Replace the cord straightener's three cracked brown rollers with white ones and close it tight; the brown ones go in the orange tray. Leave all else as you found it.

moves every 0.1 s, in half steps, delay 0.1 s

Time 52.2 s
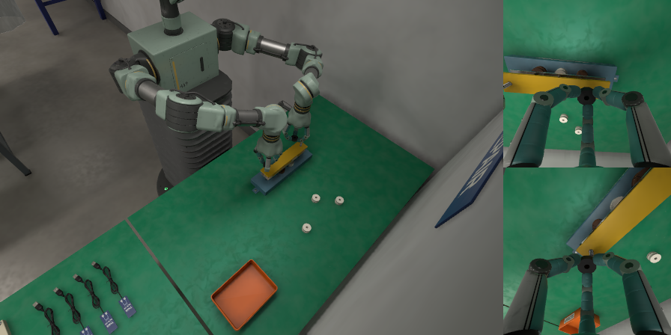C554 R522710407500600500580500440023t500480646i516509646m482511646e457630388 L549709439501600500528500596024t500519646i517490646m481490646e565663506

R361484477500556500500 L347502476501578502500t501493497
R352492475500562500500 L350512476501576502500
R347502476501562502500 L359530477501572502500
R350512476501562502500i489496495m512493494 L371552479500566500500
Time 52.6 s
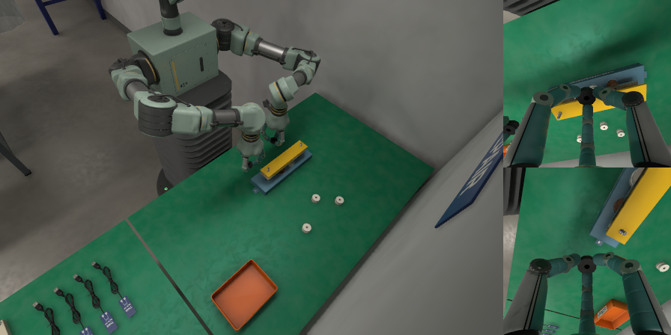C554 R502709403501600499559499420023t500480646i516509646m482511646e440626378 L527710436500600500563500578024t500519646i518490646m481490646e561664495

R357532478501558502500t500508497i488496495 L391576483500556500500
R370552480500554503500 L410596488500546500500
R391576483498544501500i488495494 L437608491498532501500
R413594488498536501500t500508496m513492493 L456616495500522503500
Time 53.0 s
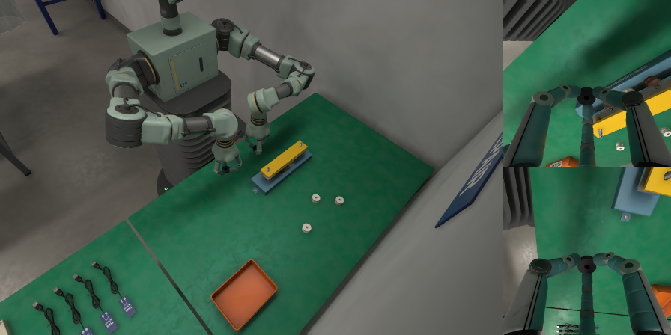C554 R482715400500600500535500406023t500480646i516510646m482510646e424629370 L512723433501600500581499559024t500519646i518490646m481490646e556672487

R437610491500526500500t500509496 L476610500
R459614495500518500500i488495494m514492493 L489596502
R476608500i487495494 L495574504
R486596502 L500552503t501495498i491504496m508504497
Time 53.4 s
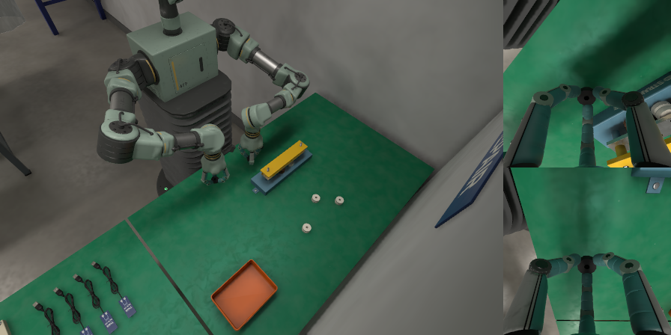C554 R474732398500600500523500403023t500481646i516509646m482510646e420640367 L509738433500600501584500555024t500519646i518490646m481490646e553682487

R494574502t500510496i487494494m515492493 L500530503499500498500t500498499i497501499m503501499
R497552503t500507497i490496496m511494495 L500516503t500501500i501500500m499500500
R498530501t500502499i496498499m504498499 Lt500502500i502499500m498499500
R498516501t500499500i501500500m499500500 Lt500503500i503498500m497498500
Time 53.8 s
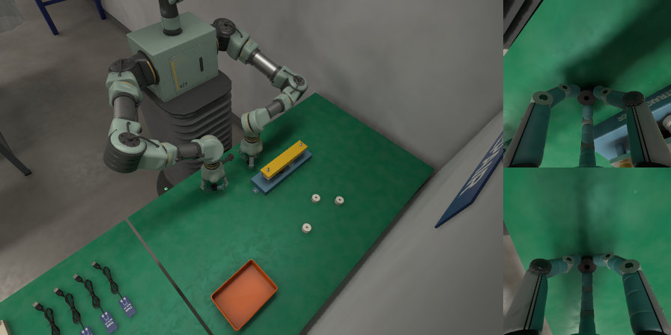C554 R473741398500600500523500403024t500480646i516510646m482511646e422647366 L510742433500600500584500555027t500520646i519490646m480490647e552684488

R498506501t500498500i502501500m498501500 Lt500504500i504498500m497498500
Rt500497500i503502500m497501500 Lt500508500i506496500m494496500
Rt500496500i503502500m497502500 Lm496497500
Rt500493500i507504500m494503500 Lt500505500
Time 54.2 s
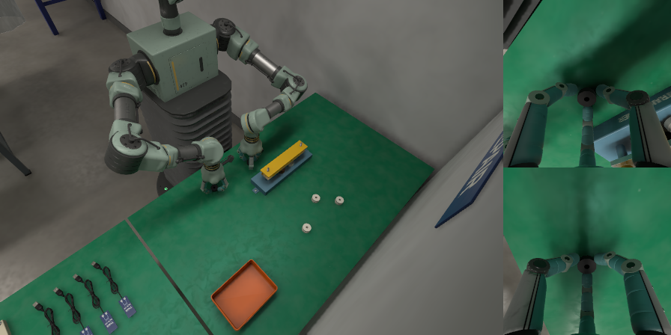C554 R473743398500600499523500403030t500477646i519511646m479512646e422648366 L509743433500600500584500555040t500527646i524486646m475487647e552685488

hold
Rt500496501i505503500m497502500 Lt500501501m500499500
Rt500498501
hold
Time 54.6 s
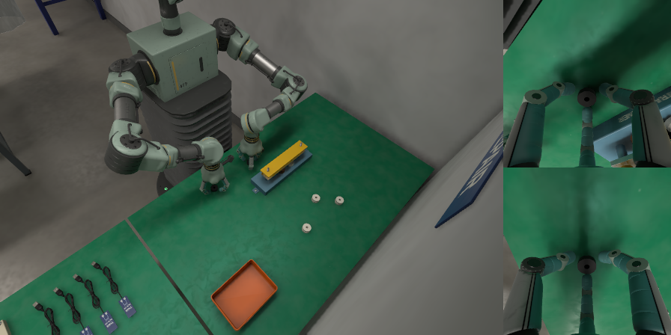C554 R473743398500600500523500403043t500471647i525515647m475515646e422648366 L509743433500600500584500555043t500530647i526485646m474485647e552685488

R501498504 L501498502
L503498503
hold
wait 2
R500498503
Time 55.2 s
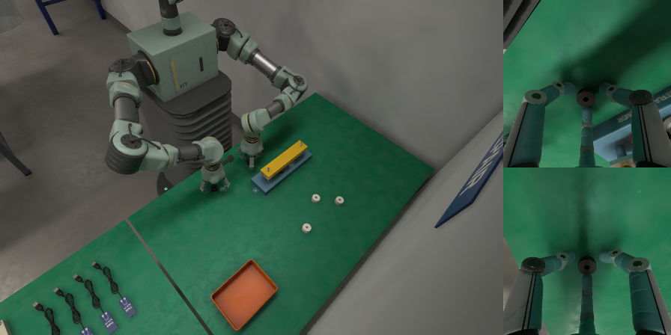C554 R473743398500600500523500403043t500470647i525515647m475515646e422648366 L510743433500600500584500555043t500530647i526485646m474485647e552684488

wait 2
R500478503 L498478501
R500456503 L500456503
R503424503500504500500 L501426502500502500500
R510400505500510500500 L505404503500508500500
R525378508500530500500 L520384504500522500500
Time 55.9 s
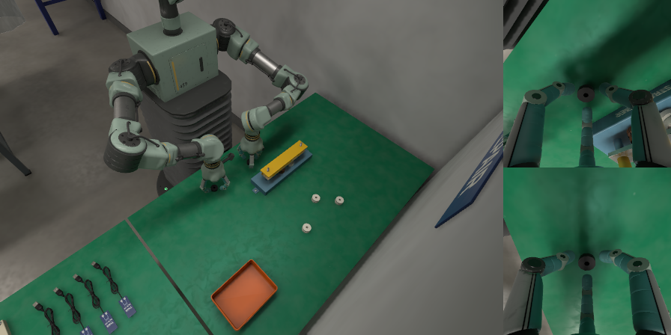C554 R474737398500600500522500402043t500470647i525515647m475515646e421643366 L510737433500600500584500554043t500530647i526485646m474485647e554679487

R544368512500550500500t500496500i504502500m496502500 L536372508500540500500t500504500i503498500m497498500
R572376517500580500500t500488500i511506500m489506500 L564376513500568500500t500512500i511494500m489494500e537396531
R595392521500604500500t500488500 L587390518500592500500
R612420525500622500500 L605418521500612500500
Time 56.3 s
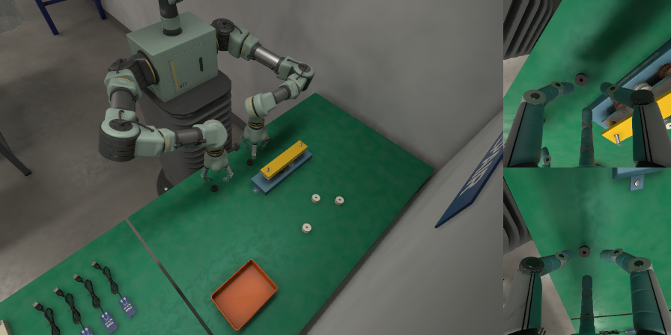C554 R480719399500600499496499400056t500463647i531518647m469518647e424633369 L516719434500600500593500535056t500537647i531482646m469482647e558665490

R618446527500630500500 L615442520500622500500
R621468528500634500500 L618464520500626500500i501499500
R620484526499636498500 L619480519500628500500
R620492526499636498500 L619488519500630500500
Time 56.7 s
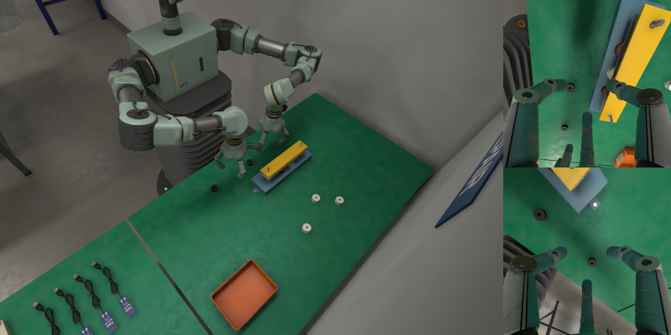C554 R498710403499600500436499423068t500458647i536521647m464521646e439633375 L532711436500600500597500476068t500541647i536479646m464479647e563653501

R620496526499636498500 L620494520500630500500
R618498527499636498500 L620496520499630498500
R616502524499632498500 L615502520499626498500
R598518522499612498500 L597516517499606498500
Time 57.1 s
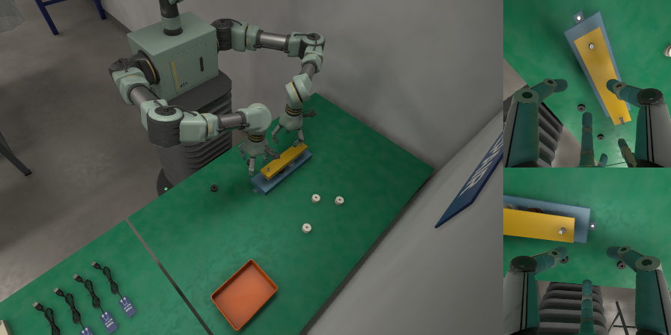C554 R516710407499600500402499481068t500458647i536521647m464521646e454637383 L550710439499600500563501422068t500542647i536479646m463479647e565647509

R574536516499588498500 L573534514500582497500
R543552510499554498500 L542550509500550497500
R521560506500530497500 L520560504
R507560502 L506560500
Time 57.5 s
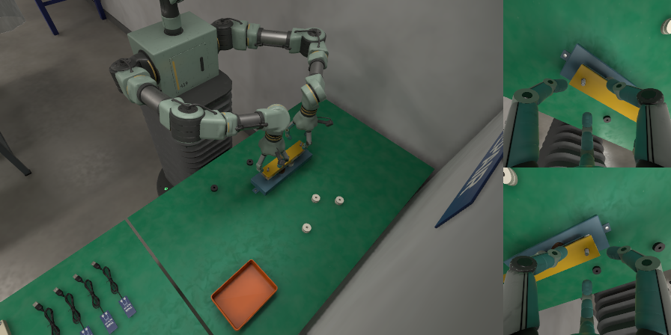C554 R527715409499600500403499526068t500458647i536521647m464521646e462643389 L561715441500600500525500403068t500542647i536479646m463479647e566649511

R500554500t500505500i496498500m504498500 L500554500500504500500t500495500i497502500m504502500
R497538500t500512500i490494500m510494500 L497538500t500488500i490506500m511506500
R496524501t500504499i495497499m505497499 L497522500t500496499i495503499m505503499
Rt500503500i498499500m502499500 L497510500t500497500i498501500m502501500
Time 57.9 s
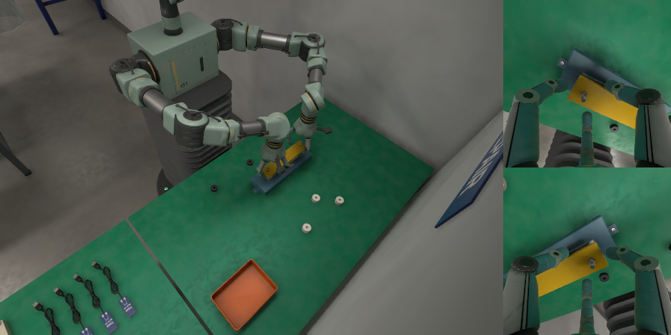C554 R528723409499600500404499529055t500465647i531518647m469518647e462648389 L562723441500600500523500403056t500535647i531482647m469482647e566653510

Rt500504499i497498499m503498499 L496504501i496502500
R497502500t500511497i489494497m510494497 Lt500492498i493504498m508505498
Rt500516495i482490494m517490494 Lt500487496i486508496m515509495
Rt500516495i481489493m518488493 Lt500483494i483510493m520512492
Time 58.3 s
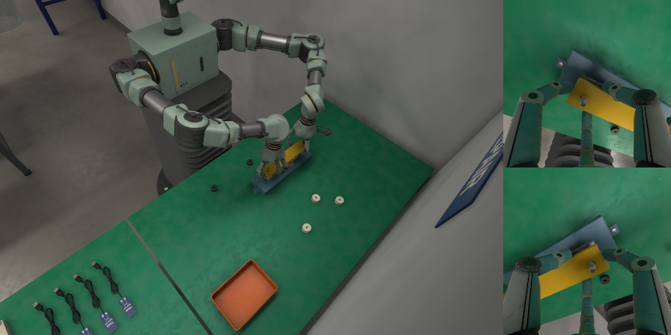C554 R528724409500600500404500529052t500466646i529517646m470518646e462648389 L562724441500600500523500403052t500534647i528484646m470482646e566653510

Ri483489494 Lt500485495m518512493
Rt500514496
Li485509494
R498496501 L497494500m517513493
R498486501 L497484500
R497472503 L497470500
R497458503 L497458500
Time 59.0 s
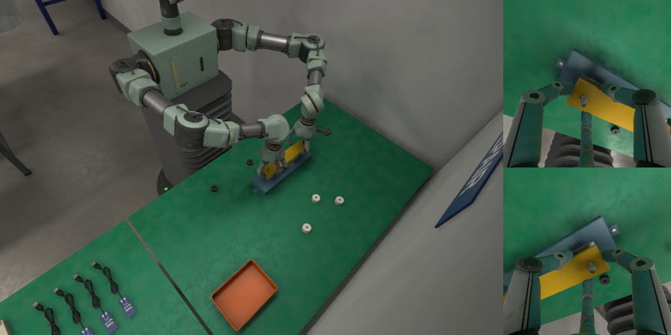C554 R528724409500600500404500529050t500467646i528517646m471518646e462648389 L562724441500600500523500403049t500532646i527484646m471482646e566653511

R497450503 L497450500
R496448501 L496448501
R493448501m516487494 L492446499
R479442497 L479442497
